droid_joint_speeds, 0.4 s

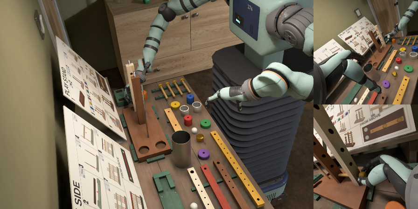R joints 55 44 -87 73 57 22 79, 549 -82 64, 2 92 -38, 100 -2 0, 13, tips 14 25 104, 18 51 105, 3 51 105. L joints -20 71 28 133 113 -67 21, 327 313 262, 2 -31 -95, -88 45 -16, 81, tips 13 10 103, 18 -89 104, 3 -90 105. Torso joints 307. Base. Camera 691 941 882, -18 -75 -64, -95 30 -9

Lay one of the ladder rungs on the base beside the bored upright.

[-0.02, -0.02, 0.04, 0.01, 0.03, -0.04, -0.03, 1.00, 0.000, 0.000, 0.000, 0.000, 0.000, 0.000, 0.000, 0.000, 0.000, 0.00, 0.00, 0.00, 0.00, 0.00, 0.00, 0.00, 0.00, 0.000, 0.000, 0.000, 0.000, 0.000, 0.000, 0.000, 0.000, 0.000, 0.000, 0.000, 0.000, 0.000]
